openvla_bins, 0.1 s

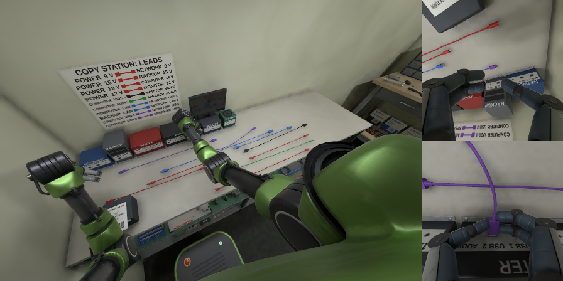R -114 -15 951, -6 61 79, -85 39 -37, 9, tips 0 -12 127, 12 13 130, -12 14 130. L -517 159 610, 2 38 92, -100 -5 4, 25, tips 0 22 130, 12 -20 131, -12 -20 131. Base. Head -24 50. Camera 1601, 0 -64 -77

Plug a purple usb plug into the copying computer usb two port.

128 126 129 129 127 128 0 128 129 128 128 128 128 128 127 128 128 128 128 128 128 128 50 128 128 128 128 128 128 128 128 128 128 128 128 128 128
